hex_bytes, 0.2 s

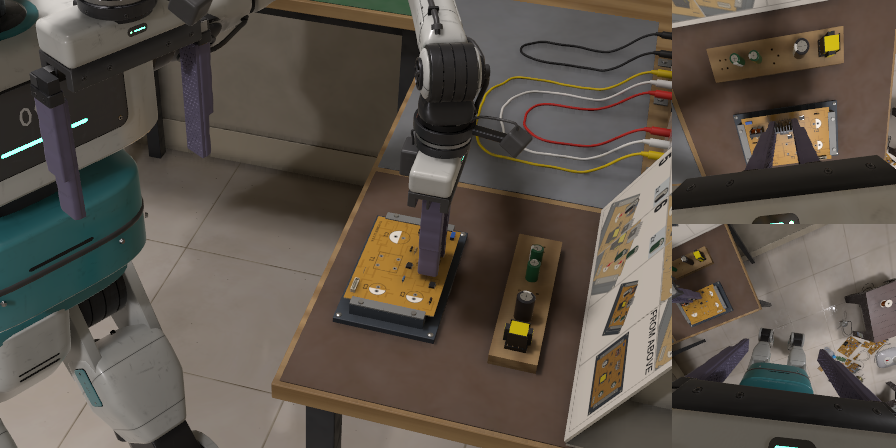R -169 560 775, 0 100 0, -71 0 -70, 128. L 134 836 987, 0 100 0, -28 0 -96, 29. Base. Camera 877, 1 62 78, 100 -2 0

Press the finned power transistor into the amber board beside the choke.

800800800800800800000800800800800800800AEB800800800
